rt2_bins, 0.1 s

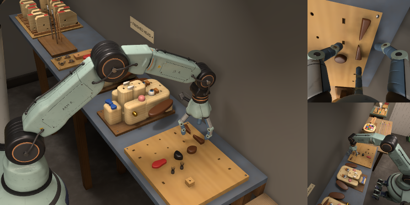R 594 -49 46, 1 0 -100, 98 -21 1, 87, tips 0 -52 147, 44 26 147, -44 26 147. Base. Camera -16 -933 957, 35 73 -59, 91 -42 2

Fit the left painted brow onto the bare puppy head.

0 128 128 123 128 128 128 99 128 128 128 128 128 128 128 128 128 128 128 128
